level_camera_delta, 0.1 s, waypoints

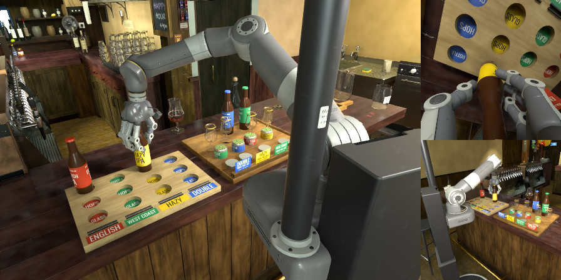R -286 481 928, -10 100 -1, -54 -6 -84, 51, tips 0 -39 175, 30 17 178, 0 35 178, -30 20 178. Base. Camera 622, -2 46 89, 100 4 0

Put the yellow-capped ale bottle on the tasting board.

R501498500500500500503t500497500i500502500m500502500r500502500 B500500500
